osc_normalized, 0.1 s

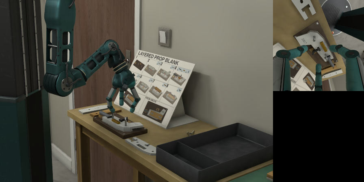R 219 199 106, -8 9 -99, -99 14 9, 71, tips 0 -44 152, 38 22 152, -38 22 152. Base. Camera 699 -1247 607, -27 92 -27, 96 28 1

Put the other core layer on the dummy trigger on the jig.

[0.110, -0.090, 0.001, -0.019, -0.012, 0.006, 0.04, 0.000, 0.000, 0.000, 0.000, 0.000, 0.000, 0.000, 0.000, 0.000, 0.000, 0.000, 0.000]
